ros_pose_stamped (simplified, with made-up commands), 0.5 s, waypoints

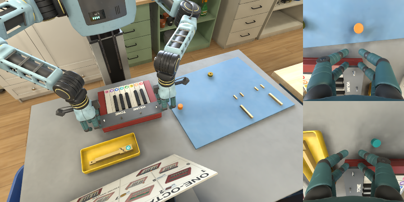R 494 -226 49, 0 3 -100, -98 18 0, 22, tips 19 -19 131, 19 19 131, -19 19 132, -19 -19 131. L 547 69 50, 0 -2 -100, 98 -17 0, 22, tips 19 19 131, 19 -19 131, -19 -19 132, -19 19 131. Base. Camera 922 -153 630, -57 24 -79, 45 89 -5
right_pose: {position: {x: 0.4940, y: -0.2256, z: 0.0493}, orientation: {x: -0.639, y: 0.769, z: 0.010, w: 0.010}}
right_gripper: {position: 0.0216}
right_thumb: {thumb_x: 0.0186, thumb_y: -0.0191, thumb_z: 0.1307}
right_index: {index_x: 0.0186, index_y: 0.0187, index_z: 0.1308}
right_middle: {middle_x: -0.0186, middle_y: 0.0186, middle_z: 0.1315}
right_ring: {ring_x: -0.0186, ring_y: -0.0193, ring_z: 0.1309}
left_pose: {position: {x: 0.5466, y: 0.0689, z: 0.0502}, orientation: {x: 0.766, y: 0.643, z: -0.007, w: 0.007}}
left_gripper: {position: 0.0216}
left_thumb: {thumb_x: 0.0189, thumb_y: 0.0191, thumb_z: 0.1311}
left_index: {index_x: 0.0186, index_y: -0.0186, index_z: 0.1308}
left_middle: {middle_x: -0.0186, middle_y: -0.0192, middle_z: 0.1316}
left_ring: {ring_x: -0.0186, ring_y: 0.0190, ring_z: 0.1309}
base: {forward: 0.0000, left: 0.0000, turn_left: 0.000}

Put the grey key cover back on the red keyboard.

right_pose: {position: {x: 0.4922, y: -0.2336, z: 0.0553}, orientation: {x: -0.643, y: 0.766, z: 0.007, w: 0.010}}
right_gripper: {position: 0.0333}
right_thumb: {thumb_x: 0.0187, thumb_y: -0.0251, thumb_z: 0.1307}
right_index: {index_x: 0.0186, index_y: 0.0247, index_z: 0.1308}
right_middle: {middle_x: -0.0186, middle_y: 0.0277, middle_z: 0.1303}
right_ring: {ring_x: -0.0186, ring_y: -0.0263, ring_z: 0.1313}
left_pose: {position: {x: 0.5484, y: 0.0769, z: 0.0522}, orientation: {x: 0.771, y: 0.637, z: -0.008, w: 0.009}}
left_gripper: {position: 0.0333}
left_thumb: {thumb_x: 0.0189, thumb_y: 0.0251, thumb_z: 0.1311}
left_index: {index_x: 0.0186, index_y: -0.0246, index_z: 0.1308}
left_middle: {middle_x: -0.0186, middle_y: -0.0277, middle_z: 0.1306}
left_ring: {ring_x: -0.0186, ring_y: 0.0281, ring_z: 0.1312}
base: {forward: 0.0001, left: -0.0004, turn_left: 0.000}
